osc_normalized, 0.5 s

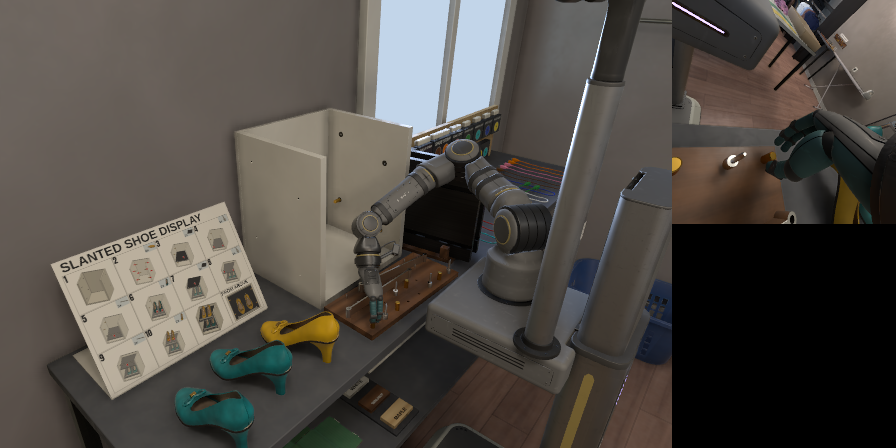R 300 211 55, 0 0 -100, -70 71 0, 22, tips 12 22 105, 20 57 106, 6 57 105. Base. Camera -232 986 773, 58 -68 -45, -76 -65 2

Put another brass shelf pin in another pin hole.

[0.000, 0.000, -0.067, 0.000, 0.000, 0.000, 0.43, 0.000, 0.000, 0.000, 0.000, 0.000, 0.000, 0.000, 0.000, 0.000, 0.000, 0.000, 0.000]
